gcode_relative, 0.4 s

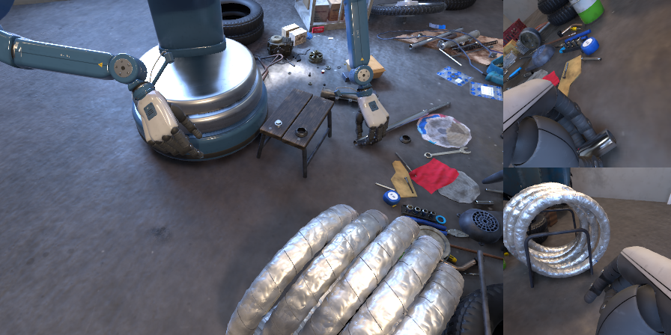R 519 0 343, 2 56 -83, 100 0 2, 39, tips 21 24 176, 21 108 178, 9 61 105, -14 57 94, -30 55 84. L 294 690 23, 0 2 -100, -95 -31 0, 23, tips 20 -46 178, 30 -90 179, 5 -90 178, -18 -90 173, -39 -86 155. Camera 1189 79 1002, -64 8 -77, 15 99 -3

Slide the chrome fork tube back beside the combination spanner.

T1 G91 G1 X-0.8 Y0.4 Z0.3 A0.0 B0.0 C0.0 S39.4
T2 G91 G1 X-1.1 Y1.0 Z2.2 A0.0 B0.0 C0.2 S8.1
T2 M100 (thumb) 0.4 0.9 0.4
T2 M100 (index) 0.4 1.4 -0.5
